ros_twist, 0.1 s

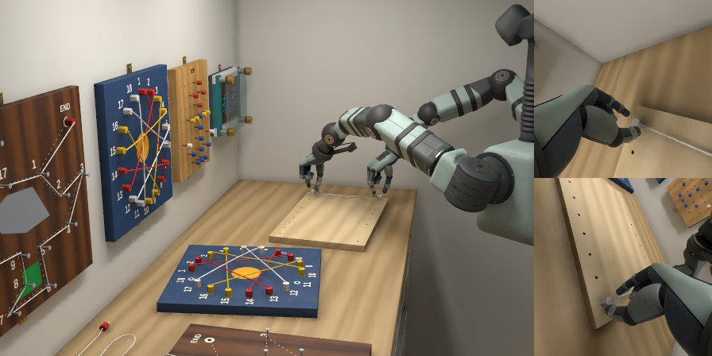R 536 -9 870, 0 0 -100, 42 91 0, 11, tips 13 22 105, 13 56 106, 6 37 62, -8 34 55. L 707 101 870, 0 0 -100, -100 -2 0, 11, tips 13 -23 105, 13 -56 106, 5 -36 62, -8 -34 56. Base. Camera -807 1537 1482, 74 -61 -27, -64 -77 -1

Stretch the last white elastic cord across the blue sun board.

right_twist: {linear: {x: 0.001, y: -0.003, z: -0.041}, angular: {x: 0.00, y: 0.00, z: 0.00}}
right_gripper: {position: 0.004}
right_thumb: {thumb_x: 0.000, thumb_y: 0.000, thumb_z: 0.000}
right_index: {index_x: 0.000, index_y: -0.024, index_z: 0.001}
right_middle: {middle_x: 0.000, middle_y: 0.000, middle_z: 0.000}
right_ring: {ring_x: 0.000, ring_y: 0.000, ring_z: 0.000}
left_twist: {linear: {x: 0.002, y: 0.001, z: -0.042}, angular: {x: 0.00, y: 0.00, z: 0.00}}
left_gripper: {position: 0.004}
left_thumb: {thumb_x: 0.001, thumb_y: -0.013, thumb_z: 0.000}
left_index: {index_x: 0.001, index_y: 0.017, index_z: 0.001}
left_middle: {middle_x: 0.000, middle_y: 0.000, middle_z: 0.000}
left_ring: {ring_x: 0.000, ring_y: 0.000, ring_z: 0.000}
cmd_vel: {linear: {x: 0.000, y: 0.000}, angular: {z: 0.00}}
